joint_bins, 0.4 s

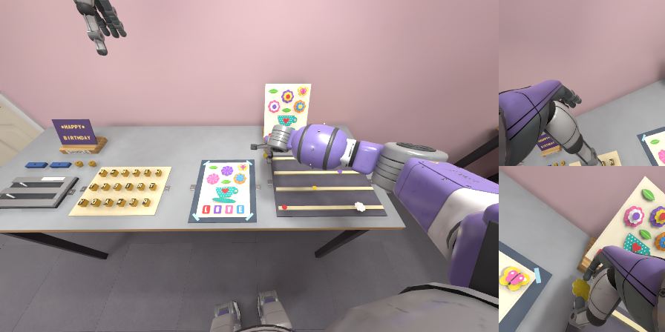R joints 63 38 -77 85 27 -60 70, 543 -188 58, 0 0 -100, 98 -19 0, 19, tips 17 22 107, 17 70 108, 6 43 67, -10 41 59. L joints 100 34 -49 85 58 -103 36, 552 182 492, 0 0 -100, -100 0 0, 96, tips 15 12 123, 21 -106 124, 4 -106 125, -13 -107 122. Torso joints 532. Base. Head -11 52. Camera 87 -15 595, 61 -12 -78, -20 -98 0

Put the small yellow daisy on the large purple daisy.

130 88 123 116 114 105 145 41 128 128 128 128 128 128 128 128 128 128 128 128 128 128 128 128 128 128 128 255 128 128 128 128 128 128 128 128 128 128 128 128 128 128 128 128 128 128
